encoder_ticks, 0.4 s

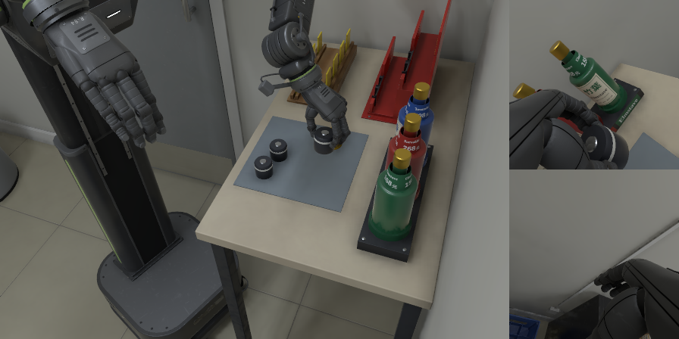R joints 134 41 -116 98 93 -69 55, 564 -175 490, 0 0 -100, 100 0 0, 81, tips 13 -10 103, 18 89 104, 3 90 105, -11 90 102, -24 88 86. L joints 83 50 -105 106 40 -60 82, 554 206 166, 0 0 -100, -99 -11 0, 34, tips 13 -14 104, 20 -60 105, 6 -61 105, -8 -34 50, -18 -33 45. Torso joints 922. Base. Camera 984 -358 823, -53 45 -72, 71 69 -9
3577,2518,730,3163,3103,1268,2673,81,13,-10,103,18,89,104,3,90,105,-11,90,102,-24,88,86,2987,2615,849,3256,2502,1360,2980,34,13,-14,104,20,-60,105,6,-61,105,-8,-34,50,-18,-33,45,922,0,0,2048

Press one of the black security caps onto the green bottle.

3577,2519,730,3165,3103,1269,2674,81,13,-10,103,18,89,104,3,90,105,-11,90,102,-24,88,86,3086,2536,896,3065,2698,1367,2789,19,18,-54,87,17,-40,98,5,-40,96,-8,-35,48,-18,-33,44,923,0,0,2048
